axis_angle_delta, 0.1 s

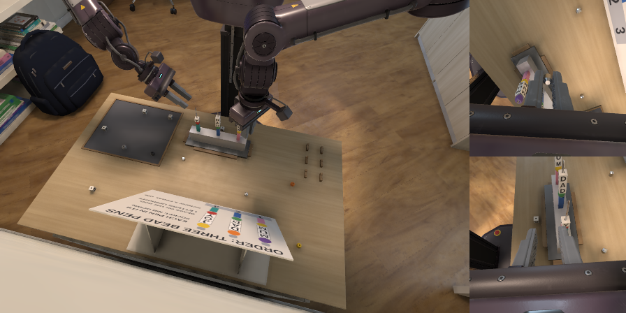R 305 -107 228, 0 77 -64, 100 0 0, 28. L 411 120 273, 0 0 -100, 85 -53 0, 11. Base. Camera 799 142 786, -50 -7 -86, -22 97 5

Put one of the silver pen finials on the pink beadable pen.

right position: 0.0 0.0 0.0
left position: -3.5 -2.0 0.0; rotation: 0.01 0.02 1.00 14.8; gripper: 0.0
base: 0.0 0.0 0.0
